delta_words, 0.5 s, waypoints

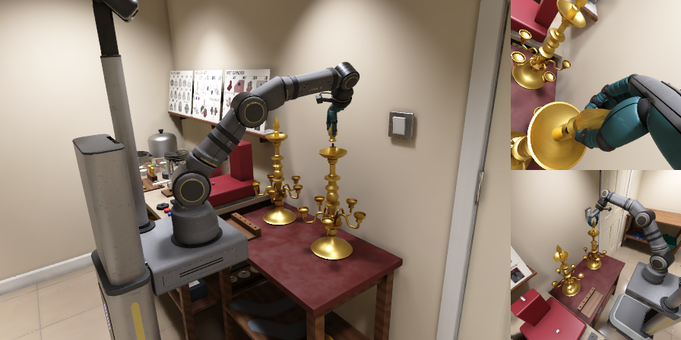R 251 248 1153, 0 100 0, 1 0 100, 22, tips 13 21 105, 21 56 105, 5 56 105. Base. Camera 704, -2 31 95, 100 6 0

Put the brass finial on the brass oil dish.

R right 2 down 7 tipaway 0 close 15t501518495i499491497m500492497
